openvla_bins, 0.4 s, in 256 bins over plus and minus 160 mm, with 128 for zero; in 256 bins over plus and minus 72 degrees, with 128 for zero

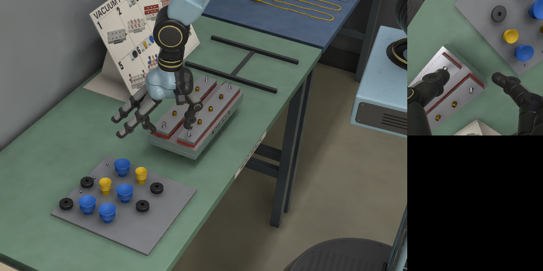R -92 -29 1671, -7 78 62, -96 12 -26, 70, tips 0 -55 176, 30 123 158, 0 39 178, -30 125 157. Base. Camera 1144, 5 -78 -62

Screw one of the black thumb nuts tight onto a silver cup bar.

117 153 96 130 106 109 87 128 138 128 128 128 128 128 128 128 128 128 128 128 128 128
